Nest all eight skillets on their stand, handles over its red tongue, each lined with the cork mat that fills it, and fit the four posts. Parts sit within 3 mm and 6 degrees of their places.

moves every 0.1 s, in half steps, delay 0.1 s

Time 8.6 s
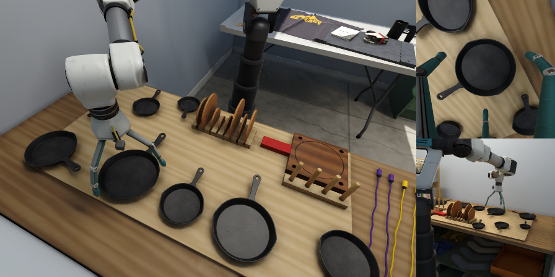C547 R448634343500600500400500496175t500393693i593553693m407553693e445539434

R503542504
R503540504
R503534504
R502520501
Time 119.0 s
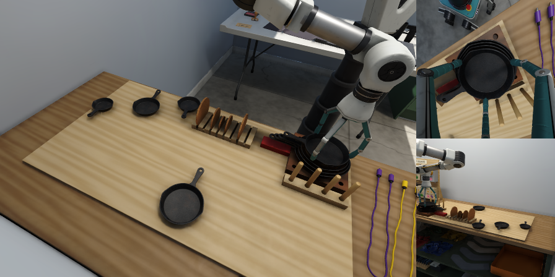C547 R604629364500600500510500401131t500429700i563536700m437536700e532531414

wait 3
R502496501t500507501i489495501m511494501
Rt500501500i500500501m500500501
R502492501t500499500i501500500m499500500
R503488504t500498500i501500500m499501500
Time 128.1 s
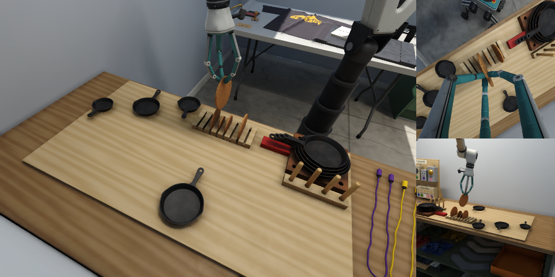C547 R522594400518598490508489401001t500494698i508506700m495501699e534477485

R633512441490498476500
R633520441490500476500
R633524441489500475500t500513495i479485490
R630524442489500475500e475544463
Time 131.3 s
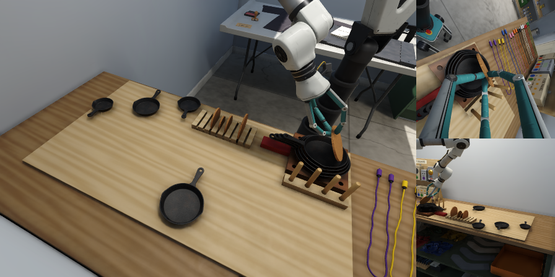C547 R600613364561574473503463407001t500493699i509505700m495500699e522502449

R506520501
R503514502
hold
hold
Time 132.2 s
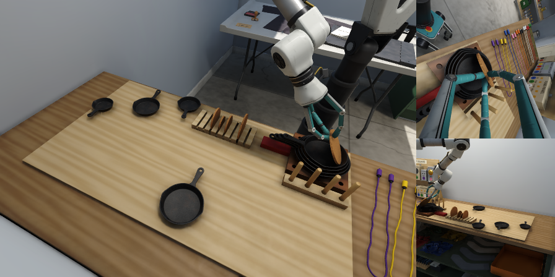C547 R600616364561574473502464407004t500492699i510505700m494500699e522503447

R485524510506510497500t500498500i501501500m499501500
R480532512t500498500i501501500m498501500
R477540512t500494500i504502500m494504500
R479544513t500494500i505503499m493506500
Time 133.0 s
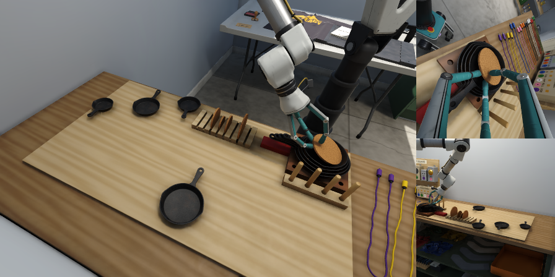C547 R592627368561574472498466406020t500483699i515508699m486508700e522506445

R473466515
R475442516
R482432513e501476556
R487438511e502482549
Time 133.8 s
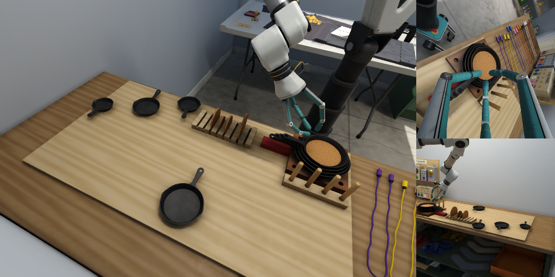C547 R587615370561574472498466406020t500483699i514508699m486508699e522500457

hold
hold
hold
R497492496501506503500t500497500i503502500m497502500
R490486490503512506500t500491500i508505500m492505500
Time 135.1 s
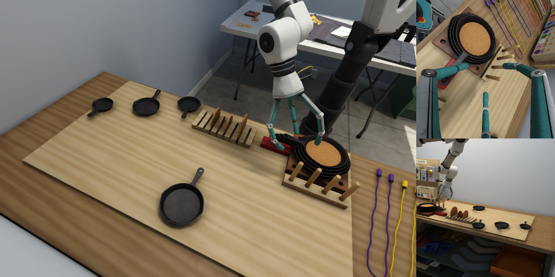C547 R571615356534586462465474410106t500440699i551530700m449530700e523494451

R448508446516546513500t500484500i515508500m485508500
R446510445516546513500t500486500i512507500m488507500
R446508445517546511500
R446510445517546511500m497502500
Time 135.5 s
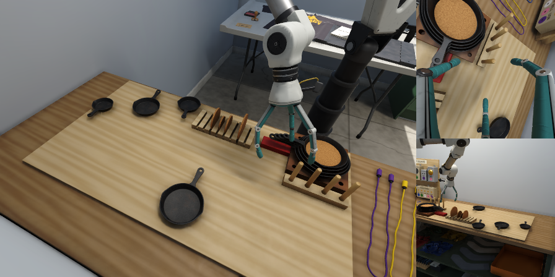C547 R561618347519591463445479419143t500422699i567539700m433539700e523500446

R446510445517546510500
R447510443518544508500
R445510442519544506500
R445510442520544504500
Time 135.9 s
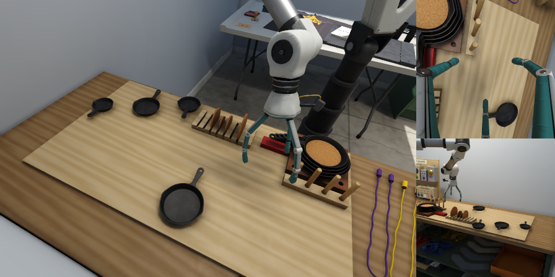C547 R551620338506595470427484433144t500421699i568539700m432539700e523507438

R444512444519546503500
R444514444520546502500
R443514446520544502500
R444516444521544500500
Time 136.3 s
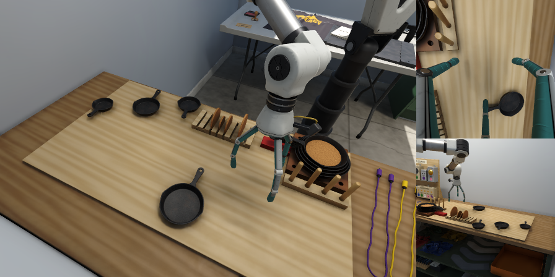C547 R540623329499598480413490452144t500421699i568539700m432539700e525516427

R445520447521544500500
R446522445520544497500
R448528450518544496500
R452532455516542495500e548550413
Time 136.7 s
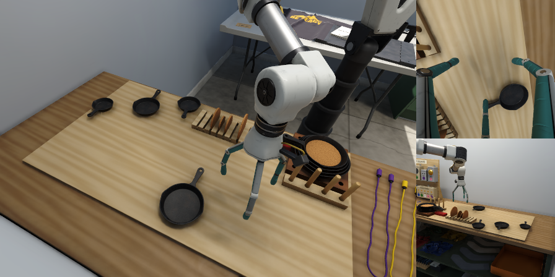C547 R531627321498600493403496474144t500421699i568539700m432539700e530525415

R466534467515536494500e547542428
R479530479511526497500
R491518491505516498500
hold
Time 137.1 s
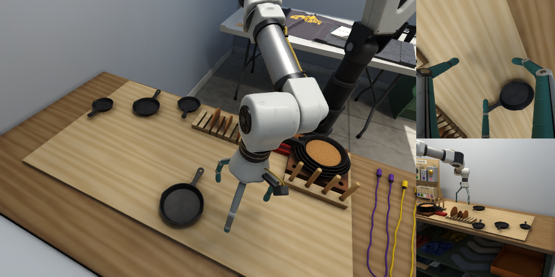C547 R526633316500600500400500491144t500421699i568539700m432539700e536531405

R500500504
hold
hold
hold
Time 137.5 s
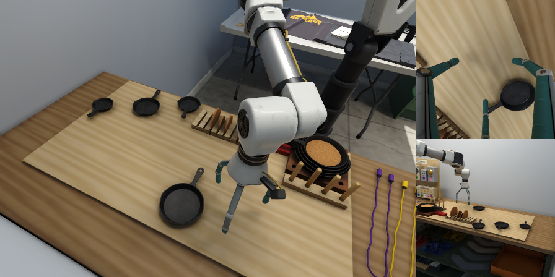C547 R526633316500600500400500492144t500421699i568539700m432539700e536531405

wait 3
R500494504
hold
hold
R503496504
hold
hold
B499497500
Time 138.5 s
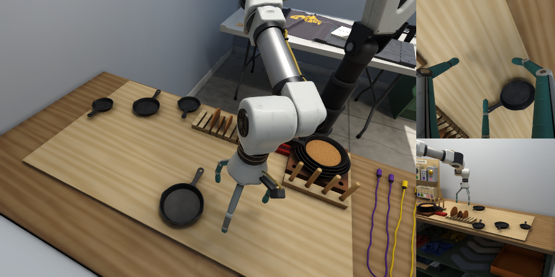C547 R526633317500600500400500492144t500421699i568539700m432539700e536531405

B496488500
B493475500
B489463500
B487454500
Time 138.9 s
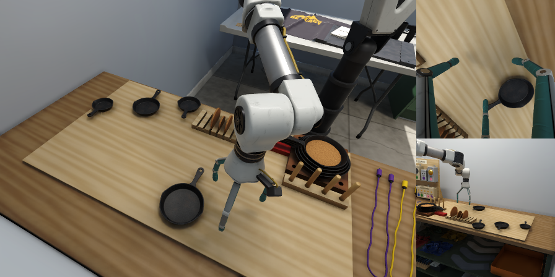C547 R518632318499600500400499492144t500421699i568539700m432539700e527531406

B485450501
B486451501
B487457500
B490467500
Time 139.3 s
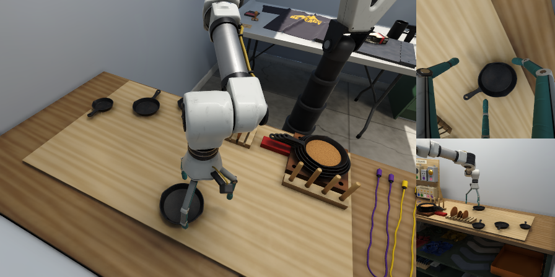C547 R493634319500600500400500492144t500421699i568539700m432539700e505531407

B493479500
B497492500
hold
hold
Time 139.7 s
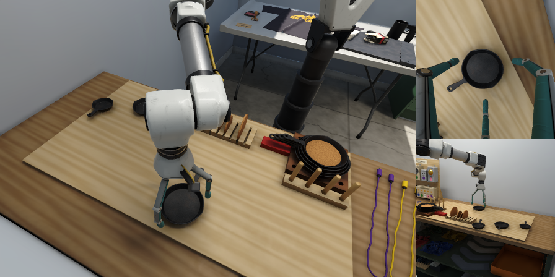C547 R488634320500600500400500492144t500421699i568539700m432539700e499530409

hold
hold
hold
hold
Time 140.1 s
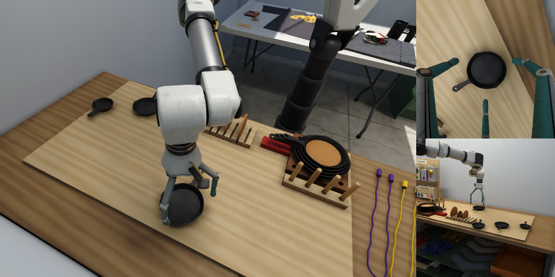C547 R490633320500600500400500492144t500421699i568539700m432539700e500531408

hold
hold
hold
R504508505
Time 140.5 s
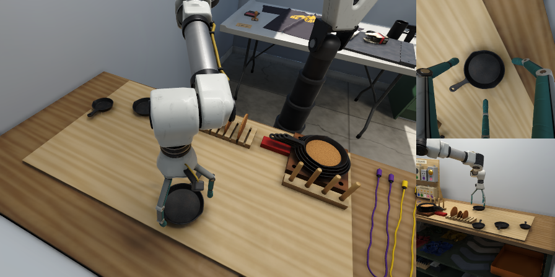C547 R489633320500600500400500492144t500421699i568539700m432539700e499531408

R503520506
R503536506500502500500
R502542505
R503540504
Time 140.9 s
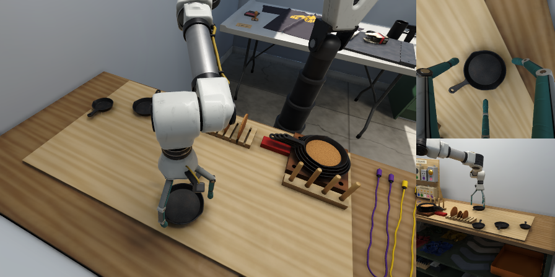C547 R489637320500600500400500492144t500421699i568539700m432539700e500533407

R503532504
R503520504
hold
hold
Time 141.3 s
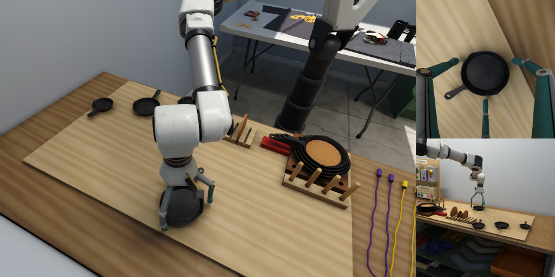C547 R489643320500600500400500493144t500421699i568539700m432539700e502535406

hold
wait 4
R502496501
hold
hold
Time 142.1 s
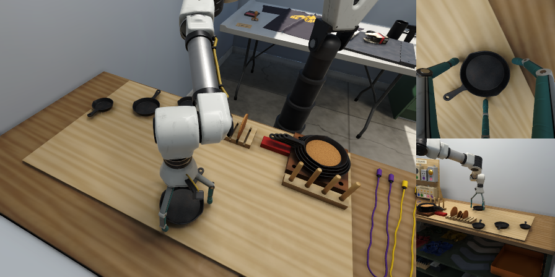C547 R489643320500600500400500493144t500421699i568539700m432539700e502535406

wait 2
Rt500506500i496498500m504498500
Rt500511500i491495500m509495500
Rt500512500i490495500m510494500
Rt500511500i490494500m510494500
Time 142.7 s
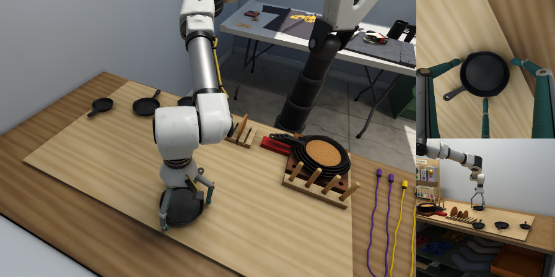C547 R489643320500600500400500493128t500430699i561535700m438535700e502535406

Rt500501500i499500500m501500500
Rt500505501i495497501m505497501
Rt500510501i488493501m512492501
Rt500514500i484490500m517490500
R503486504i485491500m516490500
R503468504500498500500
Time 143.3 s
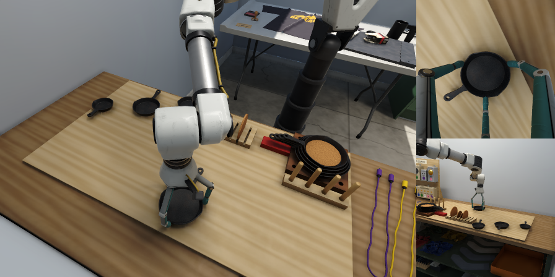C547 R489643320500600500400500493117t500435699i556532700m443533700e502535406

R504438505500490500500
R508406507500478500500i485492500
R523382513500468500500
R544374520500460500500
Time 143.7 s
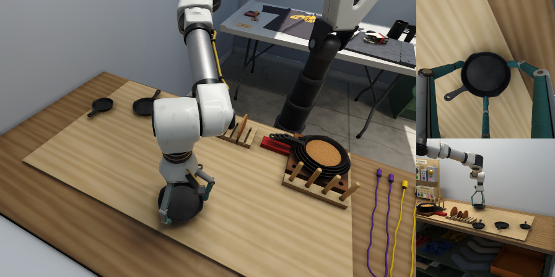C547 R490632320500600500401500483117t500436699i556533700m443533700e498530409

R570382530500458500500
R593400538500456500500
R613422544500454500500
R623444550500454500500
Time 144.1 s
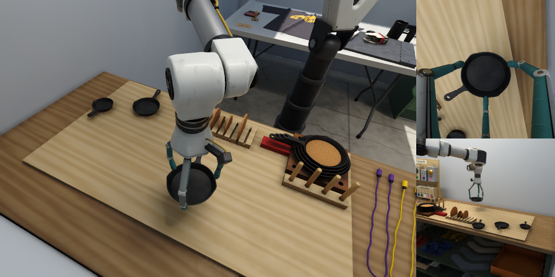C547 R501617324500600500407500463114t500437699i555532700m444532700e494523416

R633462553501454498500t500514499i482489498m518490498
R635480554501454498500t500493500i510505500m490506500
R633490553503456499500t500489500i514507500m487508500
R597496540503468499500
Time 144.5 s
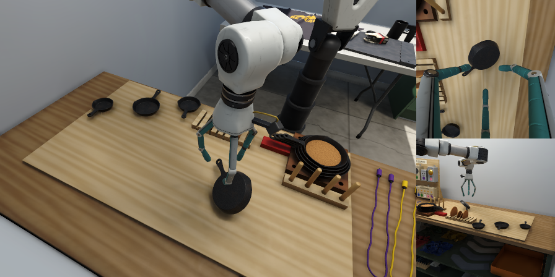C547 R522611332500600499420499440093t500445699i545526700m455526700e492522419

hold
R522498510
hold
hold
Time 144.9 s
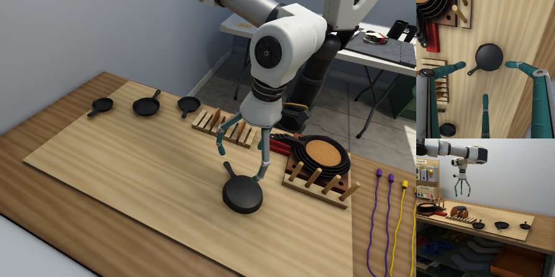C547 R531611336500600500427500432108t500439699i553530700m448530700e493522418

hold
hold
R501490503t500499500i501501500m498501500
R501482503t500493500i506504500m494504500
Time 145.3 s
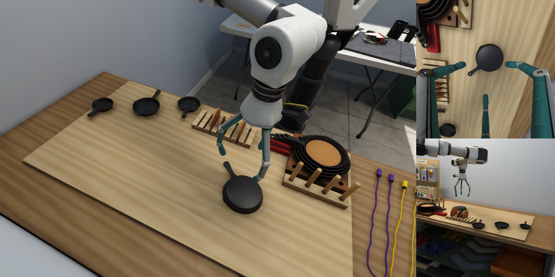C547 R531611336500600500427500432108t500439699i553530700m448530700e493522418

R501476503t500488500i511506500m489506500
R501474503t500484500i514508500m486508500
hold
Rt500495500
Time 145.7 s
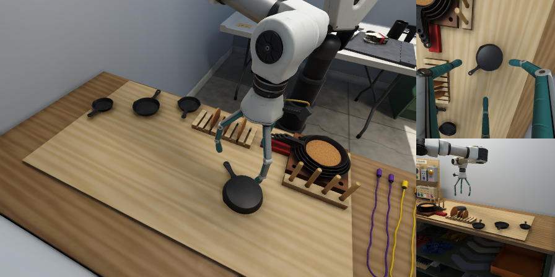C547 R531608336500600500427500432140t500423699i566538700m434538700e492521419

hold
hold
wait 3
R509506491499504502500
R518522480499510502500
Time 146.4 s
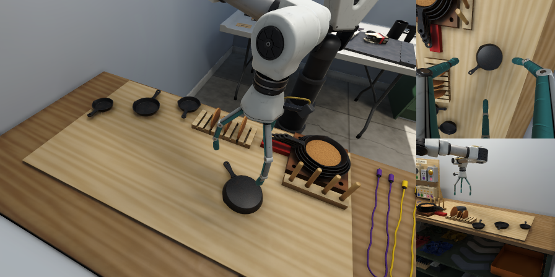C547 R531607335500600500426500432145t500421699i568539700m432539700e493522418

R523552471500516500500
R525580468500522500500
R518602476500526500500
R513610484497528501500
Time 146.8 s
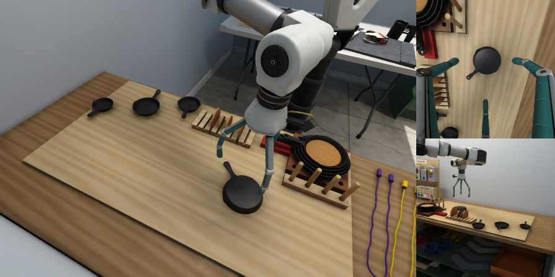C547 R534618330500600501420500440145t500421699i568539700m432539700e496528412

R507596495497526501500
R504574500497520501500
R502542501
hold
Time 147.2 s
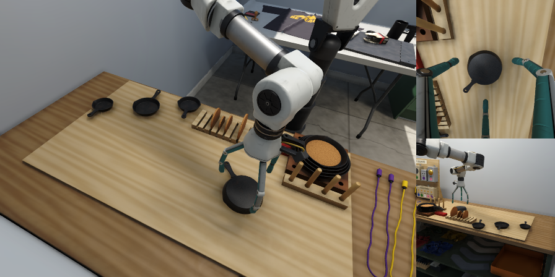C547 R535631329500600500413500450145t500421699i568539700m432539700e499533410

R501506503
R503500504
hold
hold
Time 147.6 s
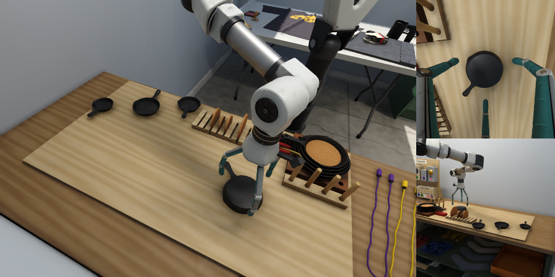C547 R535633329500600500413499451145t500421699i568539700m432539700e499533410

hold
hold
hold
R501496503501500498500
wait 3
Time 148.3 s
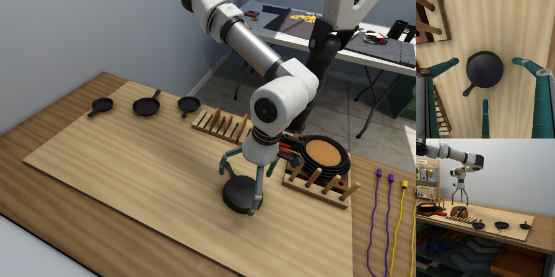C547 R535633329500600500413500451145t500421699i568539700m432539700e499533410

hold
hold
hold
R503498502499500502500
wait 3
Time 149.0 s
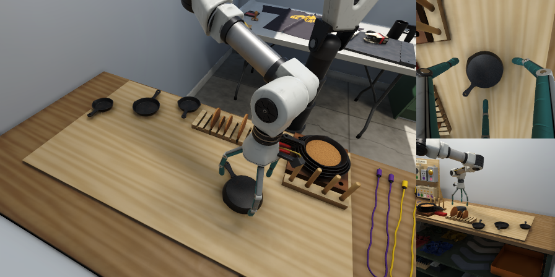C547 R535633329500600500413500451145t500421699i568539700m432539700e499533410

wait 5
R501498503
hold
hold
hold
hold
R501496503
hold
hold
hold
B498497500
B492489500
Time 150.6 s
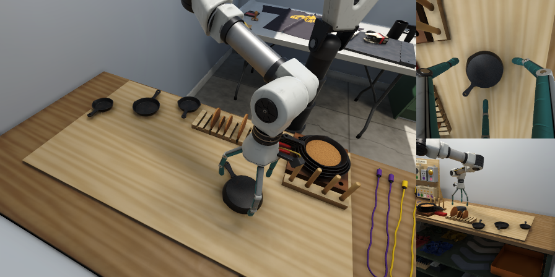C547 R535633329500600500413500451145t500421699i568539700m432539700e498533410

B484478500
B477466500
B471457500
B466452499
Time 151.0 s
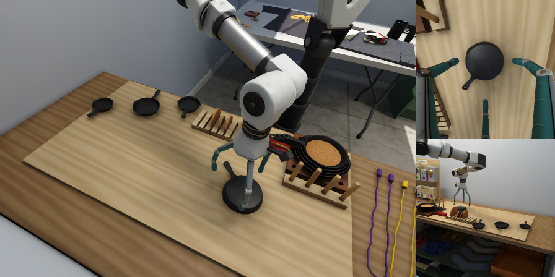C547 R524633335499600500413499451145t500421699i568539700m432539700e484533417

R493502501 B465450499
B466452500
B469458500
B474466499
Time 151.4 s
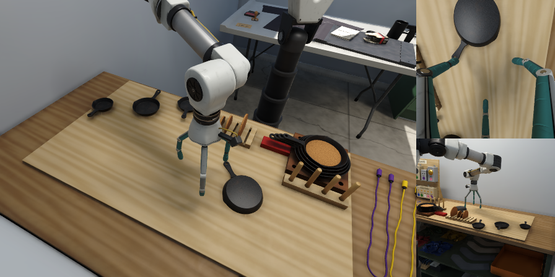C547 R497634345500600500413500451145t500421699i568539700m432539700e460533427

B481475499
B490486500
hold
hold
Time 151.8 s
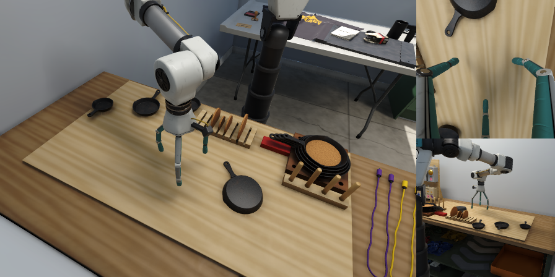C547 R487634350500600500413500451145t500421699i568539700m432539700e452534431

hold
hold
hold
hold
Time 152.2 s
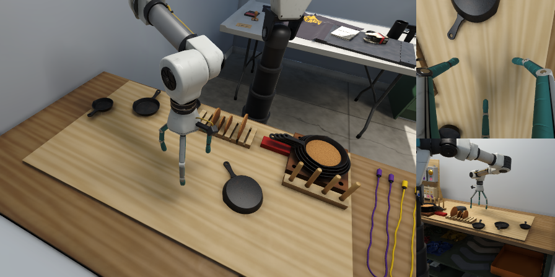C547 R490633350499600500413499451145t500421699i568539700m432539700e453533431

hold
hold
hold
hold
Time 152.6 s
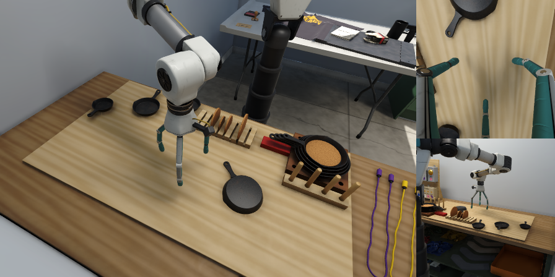C547 R488633350500600500413500451145t500421699i568539700m432539700e452533431

R503492502501494503500t500503500i498499500m501499500
R505488503501484503500t500508500i494497500m506496500
R512484502503472506500t500512500i490494500m510494500
R519484503504462509500t500512500i490494500m510495500
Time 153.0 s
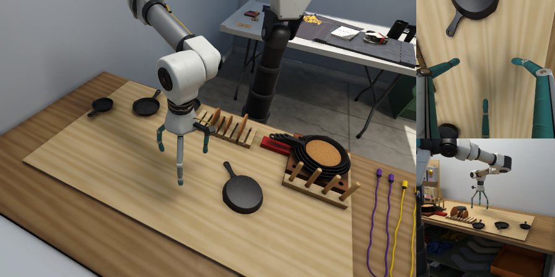C547 R488633350499600500415499447134t500427699i564537700m436537700e453533430

R526486503503456511500t500512500i490494500m510495500
R530488503503452511500t500512500i490494500m510494500
R533488502502452513500t500512500i490494500m510494500
R535490503502450513500t500512500i490494500m510494500
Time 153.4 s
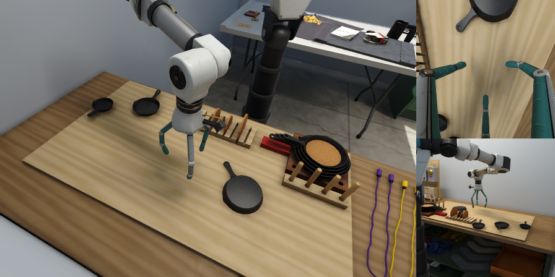C547 R492631350493600501430496428102t500444699i551529700m449529700e455535427

R535492503500450512500t500512500i490494500m510494500
R534494505500450512500t500512500i490494500m510494500
R533494507499452513500t500512500i489494500m510494500
R534494505498452512500t500512500i489494500m511494500
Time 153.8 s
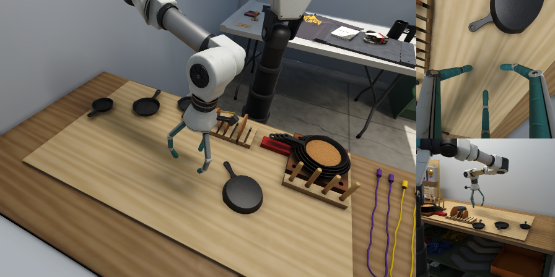C547 R497630350486599499453493412072t500460699i538521700m462522700e457537425

R534494505498450512500t500512500i489494500m511494500
R532496504496450511500t500512500i489494500m511494500
R533496507496450511500t500505500i489494500m511494500
R533496507496450511500t500505500i495497500m505497500e502500497
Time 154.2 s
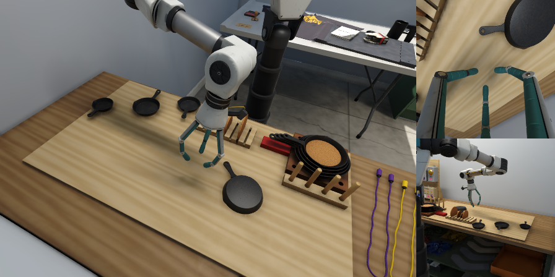C547 R502629350480598492484488402037t500476699i522512700m478513700e458538424

R533498507494450510500t500504500i496497500m505497500e501498498
R533498507494450510500t500504499i496498499m504498499
R530498508492452510500t500508498i489494497m510494497
R532498509492452510500t500500501i499500500m501499500
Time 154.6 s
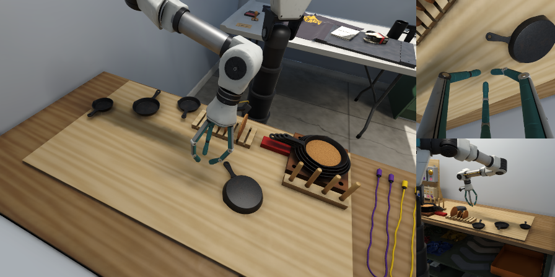C547 R507629350478596483512485402022t500482698i515508698m485509698e458538424

R530498508492452510500t500498501m498501501
R530498508491450509500t500496501
R530500508491450509500
R529500509489450508500
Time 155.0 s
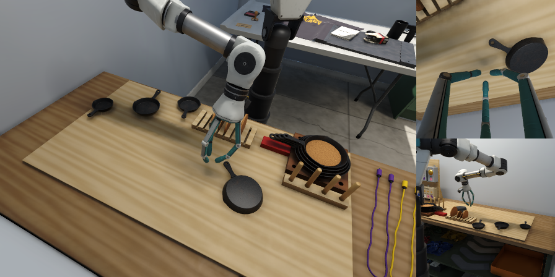C547 R511629350479594472539482410026t500480700i517510699m483510699e457538425

R530500508489450508500i501500500
R528502507490450506500
R528502507488450505500
R527502506488450505500
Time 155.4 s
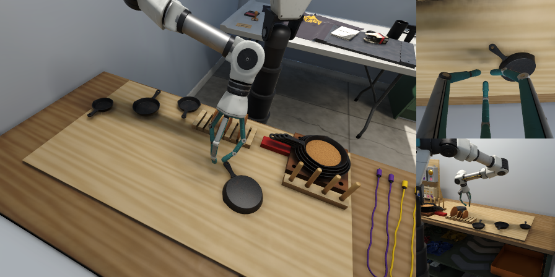C547 R516630350484591463561480423027t500480700i517510699m483510699e456538428

R526504507487450502500
R526506507487450502500
R524508506487450502500
R524510506487450502500
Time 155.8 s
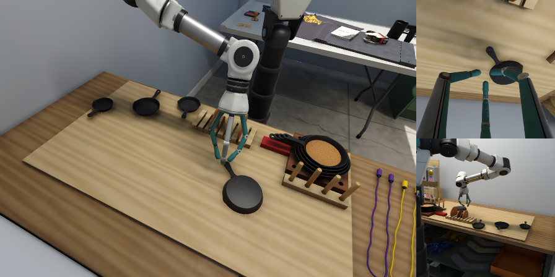C547 R520630350494588454580476444027t500480700i517510699m483510699e453537432

R522512505488450500500
R520514504488452498500
R516518504488452498500
R510522503488454498500
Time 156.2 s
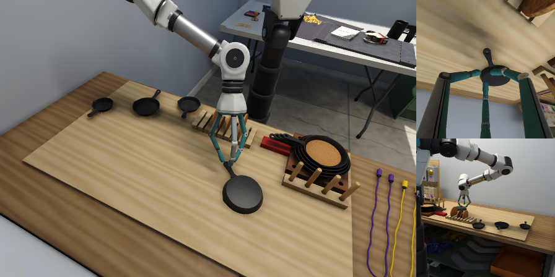C547 R525633350507585448592474470027t500480700i517510699m483510699e450536436

R504520505490460497500
R503516504492468498500
R501508503
hold
